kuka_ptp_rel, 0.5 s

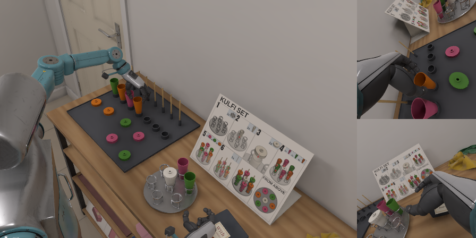R joints 60 55 -80 110 -3 -11 147, 517 -87 143, 10 93 -34, 99 -11 0, 29, tips 15 16 124, 15 77 125, 6 43 74. L joints 81 78 -86 58 128 -62 -69, 470 577 108, 0 0 -100, -81 59 0, 49, tips 15 -15 125, 21 -79 125, 4 -80 125. Torso joints 336. Base. Camera 275 -646 1083, 23 71 -67, 95 -30 1

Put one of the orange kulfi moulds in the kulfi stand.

R: GRIP(29.1)
L: PTP_REL {A1 -1.09, A2 -0.52, A3 0.01, A4 -0.81, A5 0.83, A6 0.61, A7 -1.01}
L: GRIP(49.5)
L: SET_thumb({thumb_x 0.1, thumb_y 0.0, thumb_z 0.0})
L: SET_index({index_x -1.0, index_y -0.6, index_z 0.0})
